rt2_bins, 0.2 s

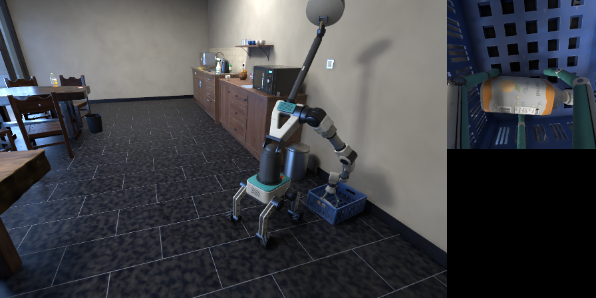R 533 -274 44, 0 0 -100, -76 -65 0, 114, tips 0 -64 200, 55 32 200, -55 32 200. Base. Camera -1274 -912 1314, 61 69 -40, 75 -66 1

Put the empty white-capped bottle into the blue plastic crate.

0 127 126 127 128 128 121 88 128 128 128 128 128 128 128 128 128 128 128 128
